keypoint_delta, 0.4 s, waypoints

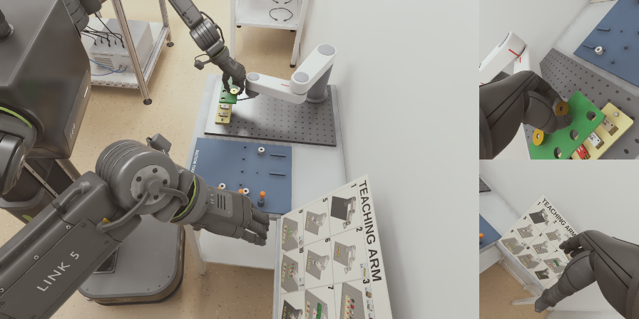R -6 451 187, 0 100 0, 100 0 5, 81, tips 13 -10 103, 18 89 104, 3 90 105, -11 90 102, -24 88 86. L -3 689 753, -3 100 1, -96 -3 28, 10, tips 13 -24 104, 13 -57 105, 6 -36 55, -8 -33 49, -18 -33 44. Base. Camera 807, 2 82 57, 100 -2 0

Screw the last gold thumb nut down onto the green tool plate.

R500500500t500500500 L498498503501501478510500515t499501500i500498500m500500501r500500502l500500501 B500500500
